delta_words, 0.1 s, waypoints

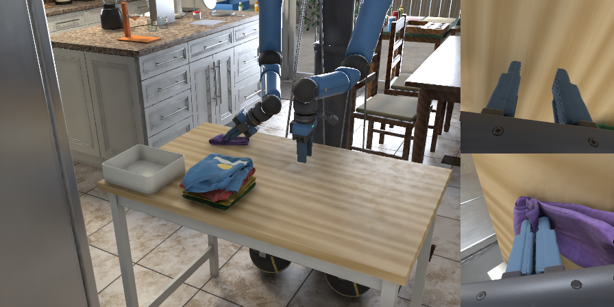R -34 703 1711, -75 64 20, 61 77 -17, 7. L 219 648 1404, 3 100 6, -47 7 -88, 39. Base. Camera 1505, -1 41 91, 100 3 0

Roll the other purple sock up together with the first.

R down 4 tipright 1 open 1 L left 1 up 1 ccw 1 B501500500
